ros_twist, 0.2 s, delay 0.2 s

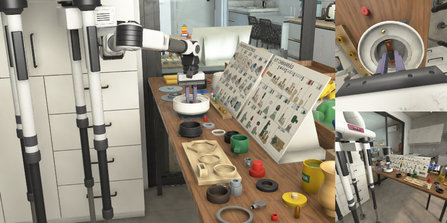R 516 -200 62, 0 0 -100, -95 31 0, 19. Base. Camera -273 -1662 527, 40 87 -29, 90 -43 -3

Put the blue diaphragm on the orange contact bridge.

twist: {linear: {x: 0.080, y: 0.105, z: 0.105}, angular: {x: 0.00, y: 0.00, z: 0.00}}
gripper: {position: 0.028}
cmd_vel: {linear: {x: 0.000, y: 0.000}, angular: {z: 0.00}}
